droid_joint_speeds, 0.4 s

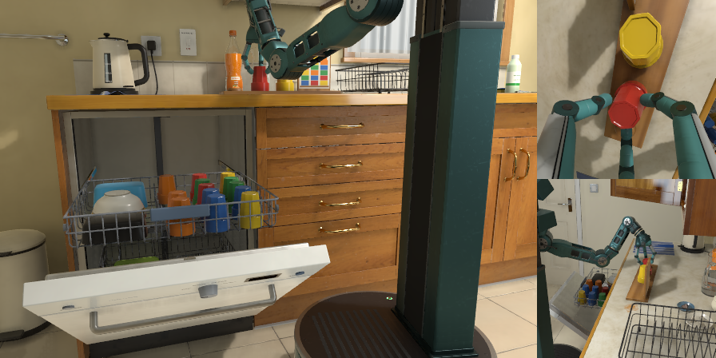R joints 59 63 88 -34 -104 -160, 306 -529 1003, -4 -23 -97, 18 95 -24, 49, tips 0 -33 152, 27 16 153, -30 17 153. Torso joints 485. Base. Camera 440 983 890, -10 -98 -19, -99 11 -1

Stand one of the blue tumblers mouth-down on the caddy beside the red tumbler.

[-0.13, 0.12, 0.15, -0.13, -0.13, -0.11, 0.53, 0.000, -0.022, 0.000, 0.019, 0.011, 0.000, -0.014, 0.009, 0.000, 0.000, 0.000, 0.000, 0.000]
